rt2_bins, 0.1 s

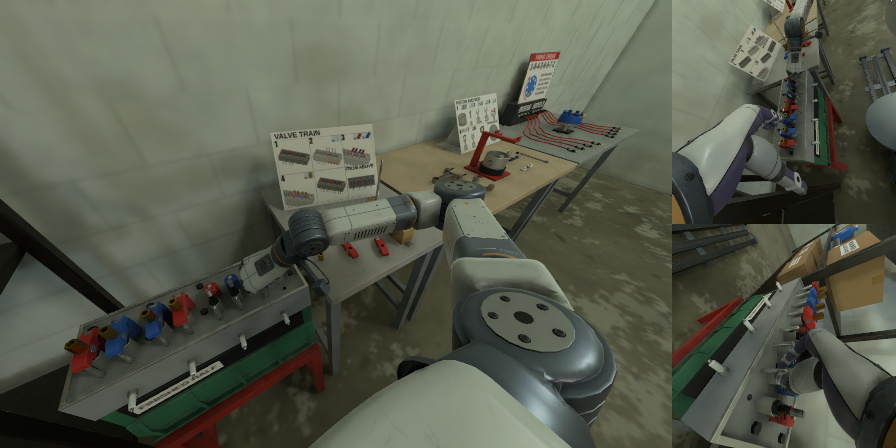R 476 -123 78, 42 -6 -91, 14 99 0, 0, tips 15 38 124, 16 56 125, 7 45 64, -10 43 57, -22 42 52. L 410 285 320, 1 0 -100, -34 94 0, 96, tips 15 12 123, 21 -106 124, 4 -106 125, -13 -107 122, -28 -104 102. Base. Head -40 40. Camera 115 -54 551, 59 -49 -65, -64 -77 0

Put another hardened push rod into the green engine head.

0 128 128 127 128 128 128 255 128 128 128 128 128 128 128 128 128 128 128 128 128 128 128 128 128 128 128 128 128 0 128 128 128 128 128 128 128 128 128 128 128 128 128 128 128 128 128 128 128 128
